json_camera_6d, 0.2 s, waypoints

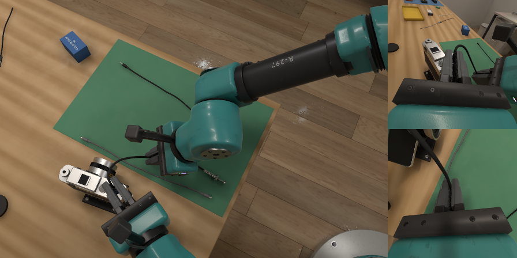R -78 60 694, -60 29 74, -12 -95 28, 3. L -138 102 582, -59 -72 37, 80 -55 23, 5. Camera 712, 0 -38 -93
{"right": {"position": [-0.078, 0.060, 0.694], "rotation": [-0.787, -0.077, -0.612, -0.123, -0.953, 0.277], "gripper": 0.003}, "left": {"position": [-0.138, 0.102, 0.582], "rotation": [-0.033, -0.432, -0.901, 0.804, -0.548, 0.232], "gripper": 0.005}}

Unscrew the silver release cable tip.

{"right": {"position": [-0.078, 0.060, 0.694], "rotation": [-0.787, -0.077, -0.612, -0.123, -0.953, 0.277], "gripper": 0.000}, "left": {"position": [-0.138, 0.101, 0.582], "rotation": [-0.047, -0.422, -0.905, 0.692, -0.667, 0.275], "gripper": 0.000}}
